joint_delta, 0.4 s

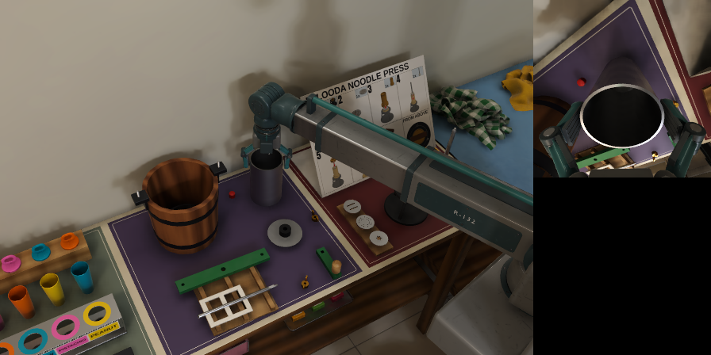R joints -11 88 208 51 0 -88 52, 756 134 124, 0 0 -100, -66 -75 0, 96. Torso joints 669. Base. Camera -62 837 1234, 52 -44 -73, -64 -77 1

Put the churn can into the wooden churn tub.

R500494500500500507500500 B500500500
